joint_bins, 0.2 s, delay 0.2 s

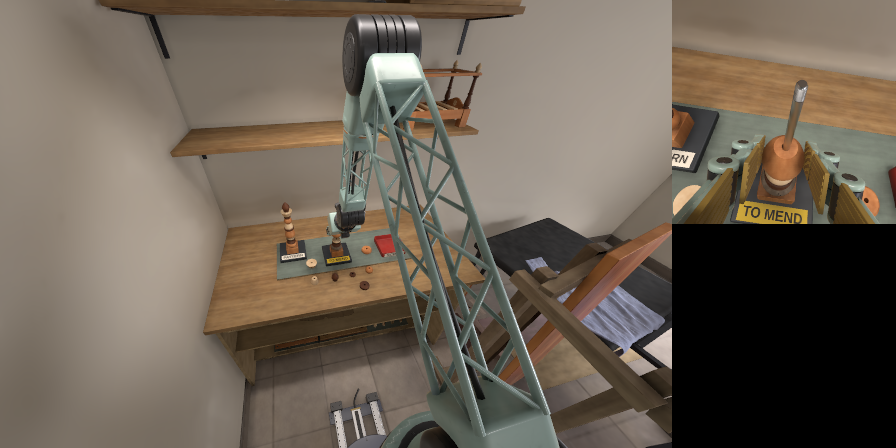R joints 0 50 120 0 -29 0, 903 -2 191, 64 0 -77, 0 -100 0, 50. Torso joints 334. Base. Camera 64 191 934, 76 -17 -63, -22 -98 0

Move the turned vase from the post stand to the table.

128 116 128 128 140 128 58 128 128 128 128
